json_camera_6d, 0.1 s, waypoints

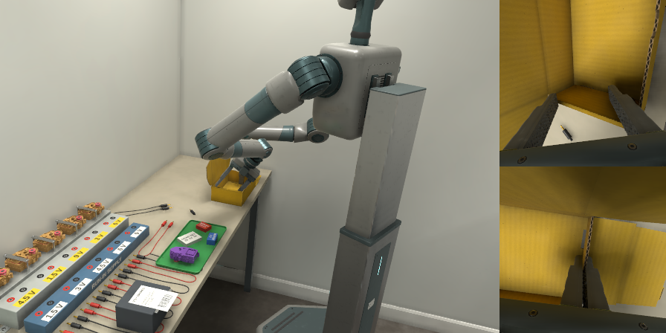R -40 75 2055, -8 92 38, 28 -34 90, 3. L -107 105 1849, -62 70 35, 78 62 14, 83. Base. Camera 860, 7 -92 -38
{"right": {"position": [-0.040, 0.075, 2.055], "rotation": [-0.957, -0.174, 0.233, 0.280, -0.342, 0.897], "gripper": 0.003}, "left": {"position": [-0.107, 0.105, 1.849], "rotation": [0.117, -0.354, 0.928, 0.775, 0.617, 0.137], "gripper": 0.083}, "base": [0.000, 0.000, 0.000]}

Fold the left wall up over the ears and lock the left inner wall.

{"right": {"position": [-0.039, 0.090, 2.060], "rotation": [-0.955, -0.171, 0.241, 0.286, -0.340, 0.896], "gripper": 0.000}, "left": {"position": [-0.108, 0.128, 1.850], "rotation": [0.110, -0.331, 0.937, 0.777, 0.617, 0.126], "gripper": 0.084}, "base": [0.000, 0.000, -0.001]}
